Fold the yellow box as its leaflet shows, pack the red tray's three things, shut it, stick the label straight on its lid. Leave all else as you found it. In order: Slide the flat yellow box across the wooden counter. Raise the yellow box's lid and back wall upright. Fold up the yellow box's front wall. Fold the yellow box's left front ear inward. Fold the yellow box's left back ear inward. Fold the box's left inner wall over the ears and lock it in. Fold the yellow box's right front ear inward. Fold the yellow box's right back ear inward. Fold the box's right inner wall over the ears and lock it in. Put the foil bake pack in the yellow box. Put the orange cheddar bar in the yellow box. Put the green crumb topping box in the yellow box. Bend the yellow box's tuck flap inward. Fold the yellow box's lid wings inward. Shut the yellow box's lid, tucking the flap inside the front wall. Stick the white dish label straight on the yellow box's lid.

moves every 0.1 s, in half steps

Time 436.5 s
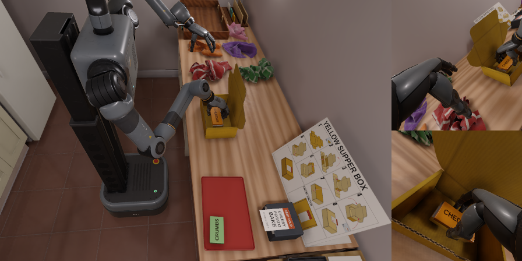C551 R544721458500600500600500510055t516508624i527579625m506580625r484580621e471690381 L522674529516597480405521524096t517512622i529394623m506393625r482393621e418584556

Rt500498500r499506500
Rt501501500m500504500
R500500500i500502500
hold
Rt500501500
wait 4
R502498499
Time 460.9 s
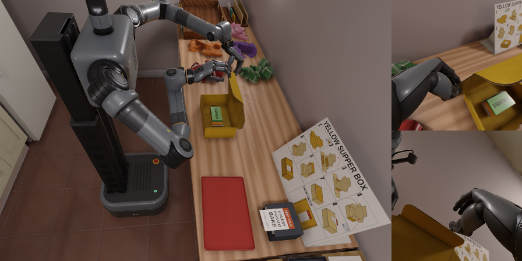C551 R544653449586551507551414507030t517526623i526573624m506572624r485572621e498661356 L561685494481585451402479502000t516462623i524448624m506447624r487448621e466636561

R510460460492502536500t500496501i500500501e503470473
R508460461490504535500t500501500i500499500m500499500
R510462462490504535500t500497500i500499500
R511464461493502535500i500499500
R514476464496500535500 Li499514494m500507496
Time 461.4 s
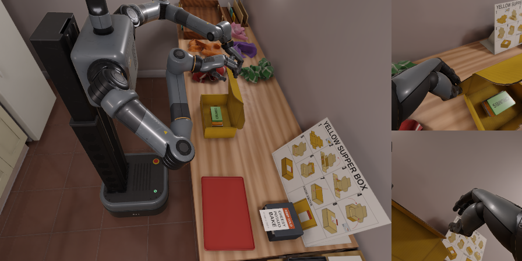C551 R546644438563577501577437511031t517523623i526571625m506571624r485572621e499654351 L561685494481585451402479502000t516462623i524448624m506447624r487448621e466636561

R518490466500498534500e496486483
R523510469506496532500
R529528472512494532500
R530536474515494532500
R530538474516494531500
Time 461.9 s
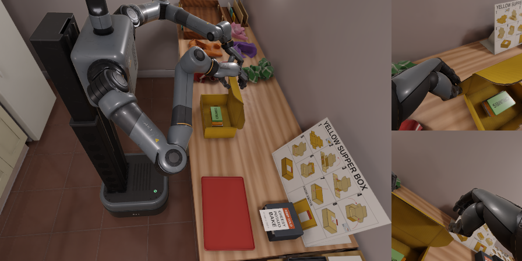C551 R552650431536593511592463511032t517523623i526571625m506571624r485572621e494655344 L561685494481585451402479502000t516462623i524448624m506447623r487448621e466636561

R532540475516494531500
R532540475516494531500
R533542474516492531500
R533542474516492531500
R530542474516494531500
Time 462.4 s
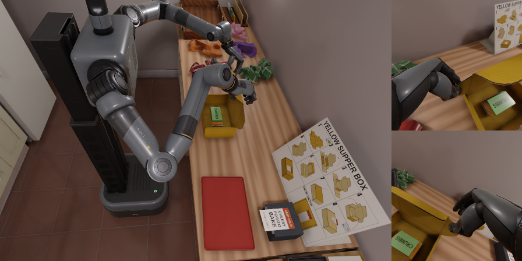C551 R560662424506596528598490514032t517523623i526571625m506571624r485572621e487658340 L561685494481585451402479502000t516462623i524448624m506447623r487448621e466636561

R532542475516494531500
R532542475518492532500
R532542475516492531500
R532544475516494531500
R529540478515494529500
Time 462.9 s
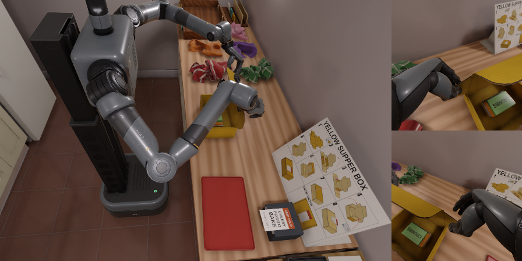C551 R567673418476587542596517521032t517523623i526571625m506571624r485572621e487660341 L561685494481585451402479502000t516462623i524448624m506447623r487448621e466636561

R517524486509496519500
hold
hold
hold
R500512506t500502500i500497500m500497500r500498500
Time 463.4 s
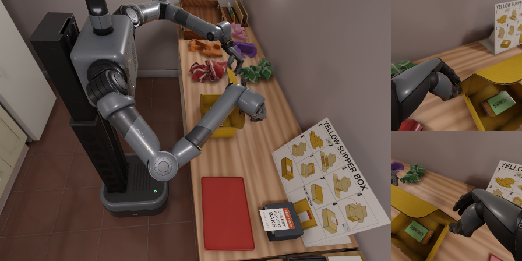C551 R568675417471585544595521522032t517523623i526571625m506571624r485572621e488660342 L561685494481585451402479502000t516462623i524448624m506447623r487448621e466636561

R501526513500502503500i500499500m500499500r500496500
R497532515t501510498i500494499m500497499
R497530515500502503500t500503500i500498500m500498500
R496530517500502503500t500506499i500496499
R496526514500502503500t499497501i500501500
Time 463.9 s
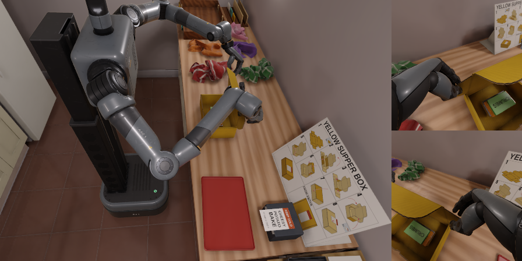C551 R568684422469584545595524521021t517529622i525566624m506567624r486568621e488663345 L561685494481585451402479502000t516462623i524448624m506447623r487448621e466636561

R498516507t500502500i500498500
R498506501t501508498i500495499m500497499
Rt500500501i500501500m500499500
Rt500496501m500500501
Rt499496502i500501501m500499501r500498500
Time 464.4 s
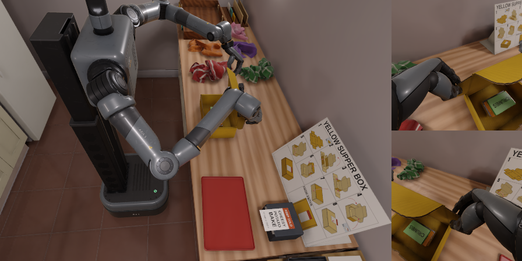C551 R568685422469584544595525520021t517529623i525566624m506567625r486568621e488664345 L561685494481585451402479502000t516462623i524448624m506447623r487448621e466636561

Rt500502501i500498501m500495500r500496500
Rr500496500
Rt500506500i500495500m500494500r500496500
Rt500506500i499495500m500495500r500496500
Rt500506500i499494500m500495500r500496500
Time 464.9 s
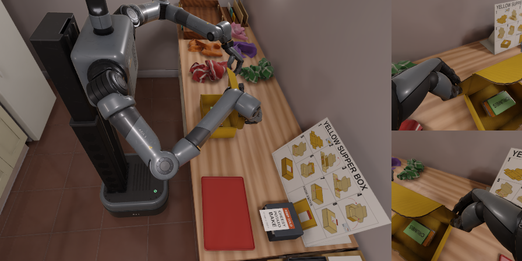C551 R568685422469584544595525520008t517535624i525560625m506559625r486562621e488664345 L561685494481585451402479502000t516462623i524448624m506447623r487448621e466636561

Rt500505500i499495500m500494500r500496500
Rt500506500i499494500m500495500r500496500
Rt500505500i499494500m500499500r500496500
Rt500503499i500498499m500498499r501494500
Rt501513495i500494497m500495498r501492500
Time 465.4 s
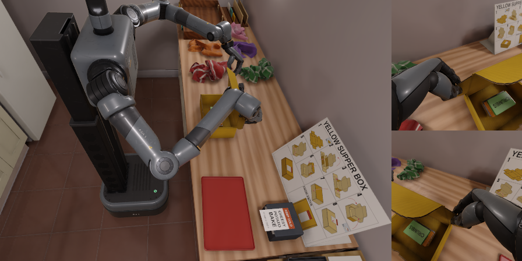C551 R568685422469584544595525520001t517538625i524556625m506556625r487555621e488664345 L561685494481585451402479502000t516462623i524448624m506447623r487448621e466636561

Rt503523489i499488494m500491496
Rt504530485i499484493m500490495r500496498
Rr500495498
Ri499484493e500492494
R500498500r500497499e504476483
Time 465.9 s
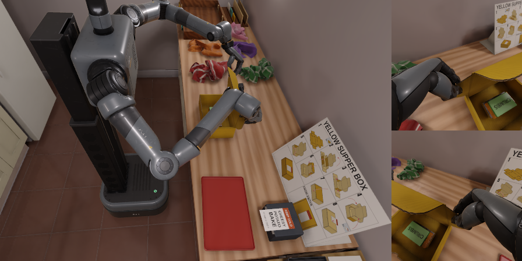C551 R568685422469584544595524521000t517540623i524555624m506554625r487552621e488663345 L561685494480585451402479502000t516461623i524447624m506447623r487448621e466636561

Rr500496498e509458474
R498498501e511450470 Lt505474489i499515493
Re510448472
R494498500500510497500e497464476 L499498498500494500500
R487498498500522497500 L496498498500484503500
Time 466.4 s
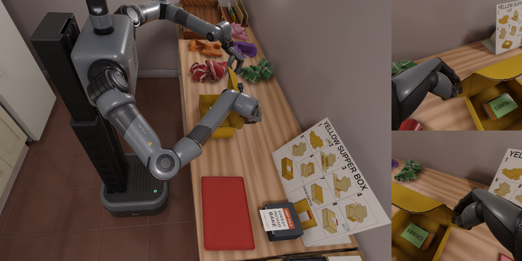C551 R567685422472584546596523515000t517540623i524555624m506554625r487552621e489652337 L561685494482585450402478499000t517461623i524447624m506447623r487448621e466636561

R482498497502530496500 L489500496501474502500
R480498499500534494500 L483500496500468497500
R480498501500534494500 L480500496499466496500
R480500501503534495500 L480502496499466496500
R481500503503534495500 L480504496499468493500
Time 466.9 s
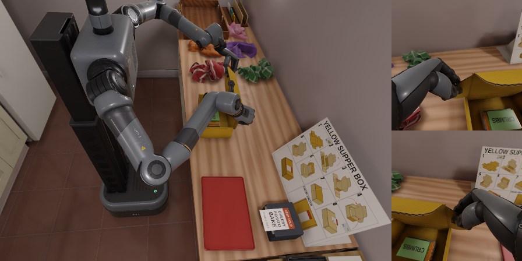C551 R563685422492585552597518485000t517540623i524555624m506554625r487553621e482655334 L558685493500585447406482470000t517461623i524448624m506447623r487448621e460636563

R481502503503534495500 L482504494498468494500
R484502503505534496500e488522505 L483506493497466497500
R485502505504534499500 L485506492497466497500
R487504506504534499500 L486508491497466497500
R487504506504534499500 L488508492497466500500
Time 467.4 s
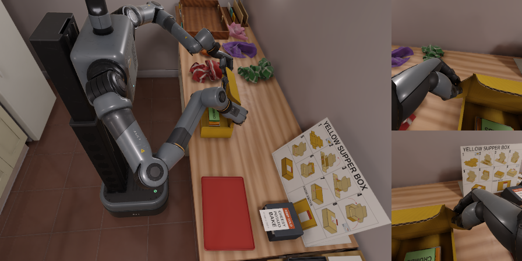C551 R559685423512584553589515457000t517540623i524555624m506554624r487552620e479661336 L554684492520584449419485443000t517462623i524448624m506447623r487449620e456642563

R488504508504534499500 L488510489497466500500e509526489
R489504509504534499500 L489510491496466498500
R489504509504534499500 L489510491496466498500
R491504508506534500500 L491508489496466498500t504474488r500503498
R491504508506534500500 L491508489494466500500
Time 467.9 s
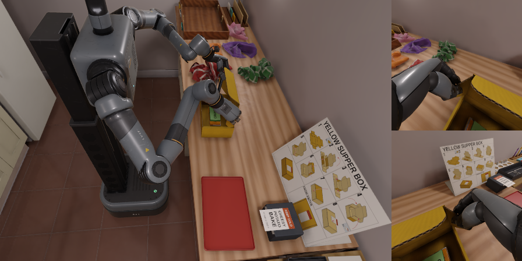C551 R557685424528582550574515434000t517540623i524554624m506554624r487552620e480668343 L552685490536582455438485423000t517462623i524448624m506447623r487448620e459650560

R489504509504536499500e512522535 L491508487494466500500
R491504511506536498500 L491510487496466498500
R491504511506534498500 L492508488496466498500
R491504511507534499500 L494508487496466498500e528530468
R492504512507534499500t506529486i499485493r500496498 L494508487496466498500e529528467
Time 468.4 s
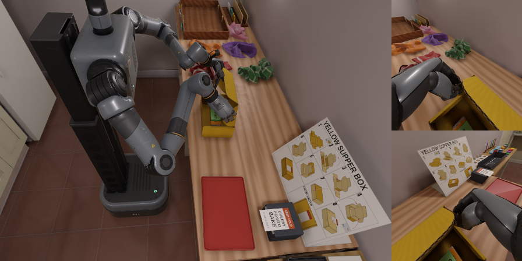C551 R554686426546579541547517413000t517540623i524554624m506554624r487553621e483674353 L550685487552579467467483407000t516462623i524448624m506447623r487447620e465658552

R492504512506534498500 L494508487495466497500r500503499e527530464
R492504512506534498500 L495508485495466497500e526530459
R495504512507532499500e511510543 L495508485496468498500
R496502520509526498500e549462508 L497508487496470498500
R494508511508522493500e571418472 L494510490496478493500
